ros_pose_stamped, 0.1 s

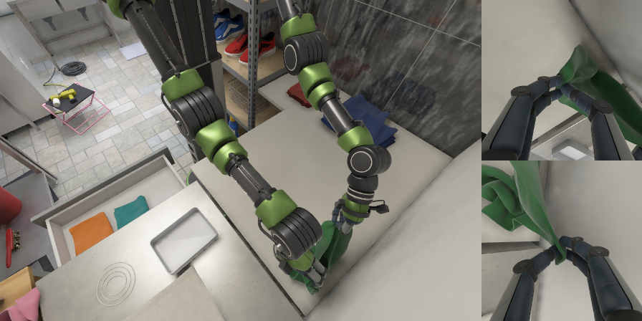R 798 -190 1062, 61 22 -76, 71 25 65, 0, tips 0 -6 146, 12 5 147, -12 6 147. L 741 -10 1039, 0 0 -100, 67 -74 0, 0, tips 0 7 145, 12 -8 146, -12 -5 146. Base. Camera 757 -376 1710, -46 33 -82, 61 80 -2
right_pose: {position: {x: 0.7976, y: -0.1896, z: 1.0622}, orientation: {x: 0.540, y: 0.766, z: 0.285, w: 0.200}}
right_gripper: {position: 0.0000}
right_thumb: {thumb_x: 0.0000, thumb_y: -0.0058, thumb_z: 0.1461}
right_index: {index_x: 0.0115, index_y: 0.0052, index_z: 0.1472}
right_middle: {middle_x: -0.0115, middle_y: 0.0060, middle_z: 0.1475}
left_pose: {position: {x: 0.7408, y: -0.0095, z: 1.0388}, orientation: {x: 0.934, y: 0.358, z: 0.000, w: 0.002}}
left_gripper: {position: 0.0000}
left_thumb: {thumb_x: 0.0000, thumb_y: 0.0069, thumb_z: 0.1447}
left_index: {index_x: 0.0115, index_y: -0.0075, index_z: 0.1462}
left_middle: {middle_x: -0.0115, middle_y: -0.0050, middle_z: 0.1464}
base: {forward: 0.0000, left: 0.0000, turn_left: 0.000}

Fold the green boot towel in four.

right_pose: {position: {x: 0.7903, y: -0.1876, z: 1.0772}, orientation: {x: 0.533, y: 0.764, z: 0.298, w: 0.207}}
right_gripper: {position: 0.0001}
right_thumb: {thumb_x: 0.0000, thumb_y: 0.0219, thumb_z: 0.1290}
right_index: {index_x: 0.0115, index_y: -0.0164, index_z: 0.1349}
right_middle: {middle_x: -0.0115, middle_y: -0.0166, middle_z: 0.1359}
left_pose: {position: {x: 0.7379, y: -0.0042, z: 1.0618}, orientation: {x: 0.931, y: 0.364, z: 0.005, w: 0.018}}
left_gripper: {position: 0.0001}
left_thumb: {thumb_x: 0.0000, thumb_y: -0.0171, thumb_z: 0.1304}
left_index: {index_x: 0.0115, index_y: 0.0119, index_z: 0.1364}
left_middle: {middle_x: -0.0115, middle_y: 0.0131, middle_z: 0.1360}
base: {forward: 0.0000, left: 0.0001, turn_left: 0.000}
